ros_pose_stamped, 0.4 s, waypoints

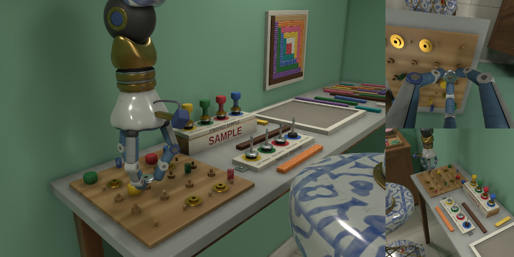R 379 276 70, 0 -1 -100, 24 97 0, 26, tips 0 -20 146, 18 11 146, -18 11 146. Base. Camera -80 468 314, 80 -51 -32, -54 -84 -4
pose: {position: {x: 0.3792, y: 0.2760, z: 0.0697}, orientation: {x: 0.123, y: 0.992, z: -0.003, w: 0.001}}
gripper: {position: 0.0256}
thumb: {thumb_x: 0.0000, thumb_y: -0.0197, thumb_z: 0.1464}
index: {index_x: 0.0182, index_y: 0.0114, index_z: 0.1459}
middle: {middle_x: -0.0179, middle_y: 0.0113, middle_z: 0.1461}
base: {forward: 0.0000, left: 0.0000, turn_left: 0.000}

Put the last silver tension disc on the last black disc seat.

pose: {position: {x: 0.4079, y: 0.1110, z: 0.0843}, orientation: {x: 0.139, y: 0.990, z: -0.003, w: -0.003}}
gripper: {position: 0.0113}
thumb: {thumb_x: 0.0000, thumb_y: -0.0108, thumb_z: 0.1422}
index: {index_x: 0.0092, index_y: 0.0044, index_z: 0.1419}
middle: {middle_x: -0.0075, middle_y: 0.0046, middle_z: 0.1412}
base: {forward: -0.0001, left: -0.0001, turn_left: 0.000}
